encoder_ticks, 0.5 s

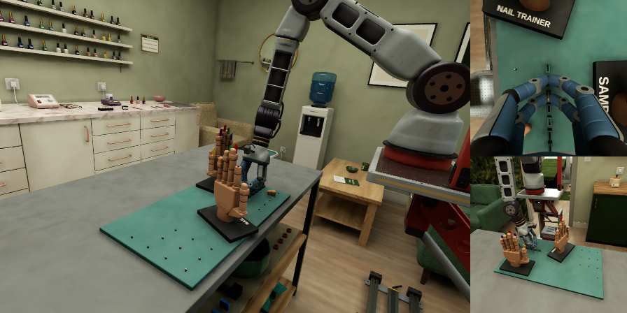R joints -7 53 120 76 21 -68, 633 141 57, 0 34 -94, 100 0 -1, 0, tips 18 -6 146, 18 6 146, -18 7 146, -18 -8 146. Torso joints 557. Camera 269 859 412, 49 -82 -30, -84 -53 9
1968,2652,3409,2917,2282,1277,0,18,-6,146,18,6,146,-18,7,146,-18,-8,146,557

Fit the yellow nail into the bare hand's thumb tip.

1940,2538,3445,2729,2312,1463,0,18,-3,145,18,1,144,-18,3,145,-18,-4,144,557
